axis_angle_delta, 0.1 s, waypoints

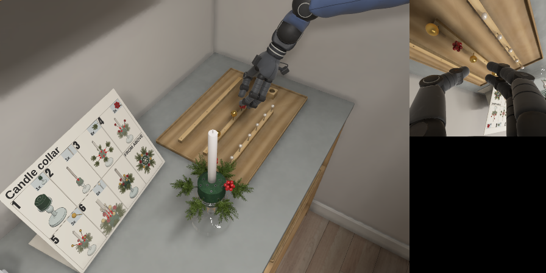R 791 -602 130, 30 38 -87, -68 73 9, 35, tips 0 -30 177, 15 28 178, -15 28 178. Base. Camera 400 226 898, 38 -57 -73, -83 -56 0

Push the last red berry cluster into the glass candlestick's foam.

position: 0.5 -2.4 -1.4; rotation: -0.88 -0.42 0.21 3.6; gripper: 3.6; thumb: 0.0 0.0 0.0; index: 0.0 0.1 0.0; middle: 0.0 0.0 0.0
base: 0.0 0.0 0.0
